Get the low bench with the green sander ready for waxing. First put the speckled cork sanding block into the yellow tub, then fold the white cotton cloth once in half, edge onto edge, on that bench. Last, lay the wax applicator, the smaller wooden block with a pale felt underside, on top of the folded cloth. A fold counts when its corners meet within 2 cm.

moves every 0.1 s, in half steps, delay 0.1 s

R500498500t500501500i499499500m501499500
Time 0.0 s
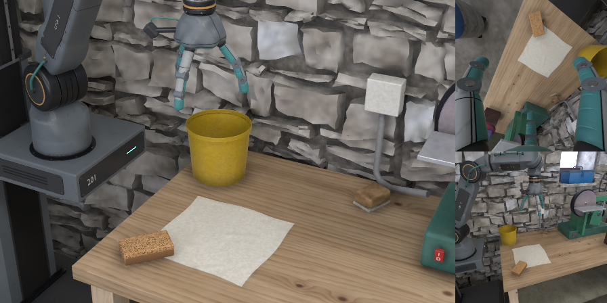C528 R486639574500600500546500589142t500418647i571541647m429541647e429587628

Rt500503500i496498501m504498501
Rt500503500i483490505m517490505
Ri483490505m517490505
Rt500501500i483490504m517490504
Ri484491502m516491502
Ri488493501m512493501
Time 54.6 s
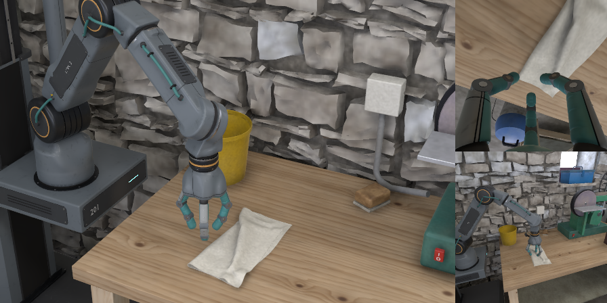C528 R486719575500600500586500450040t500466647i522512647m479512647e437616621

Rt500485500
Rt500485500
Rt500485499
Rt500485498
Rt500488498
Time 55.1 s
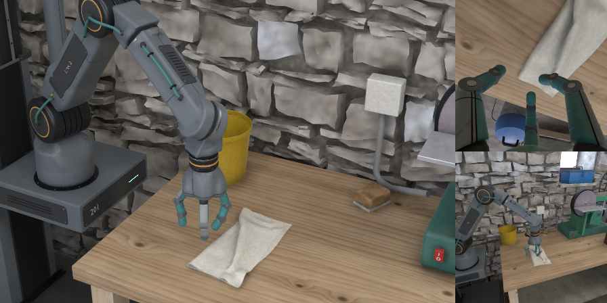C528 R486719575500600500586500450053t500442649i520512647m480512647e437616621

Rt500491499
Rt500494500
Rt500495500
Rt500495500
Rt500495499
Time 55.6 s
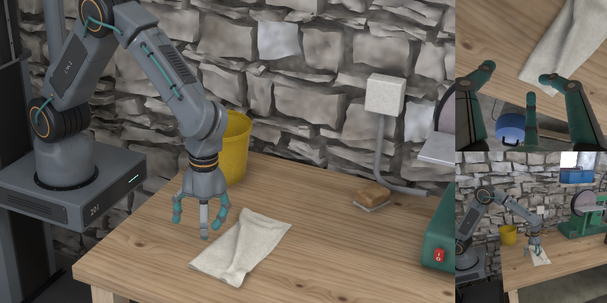C528 R486719575500600500586500450063t500428647i520512647m480512647e437616621

R502498502500502500500
R517498509502504498500
R535496522503506494500
R563496536506508491500
R587494550508510487500
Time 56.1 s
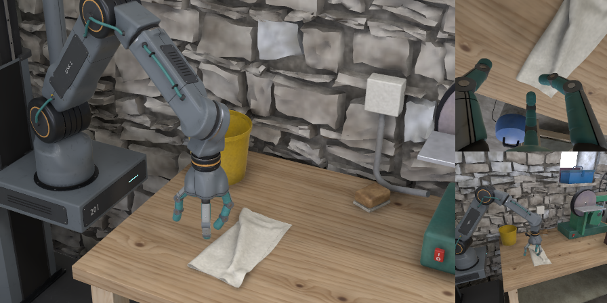C528 R489719576501600501586499448066t500423646i520512647m480512647e438616621

R606494561510512485500
R615494567511514483500
R618492571511514483500
R618492571511516482500
R620492572513516482500
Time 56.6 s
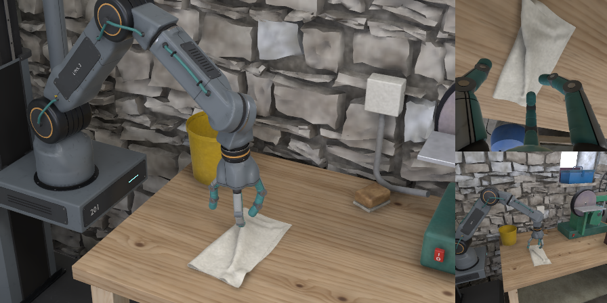C528 R508718587510599506581495441066t500423646i520512647m480512647e446619624

R620494572513516482500
R620494572513514482500
R619492569513514482500
R619492569513514482500
R621492570515514482500
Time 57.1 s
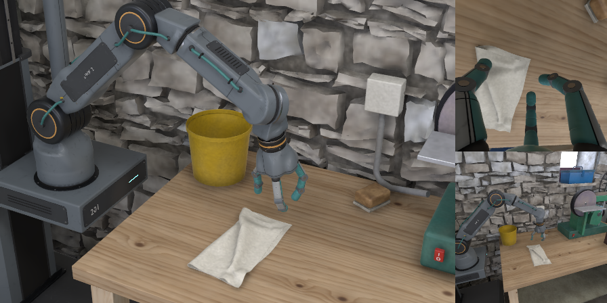C528 R533717601522597512573492433066t500423646i520512647m480512647e456625628

R620492572515514482500
R621494570515514484500
R621494570515514484500
R621494570515514484500
R617492569515514484500
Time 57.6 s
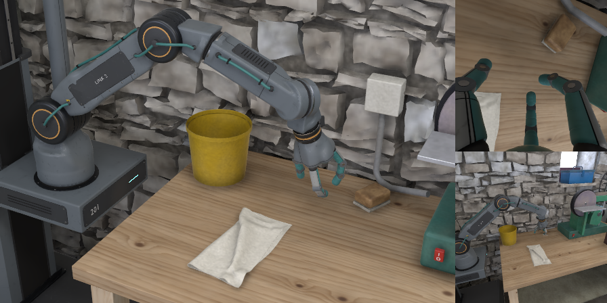C528 R557716615533593518566492425066t500423646i520512647m480512647e467634632

R609492564515514484500
R592494555512512486500
R570496542510508487500
R545496525
hold
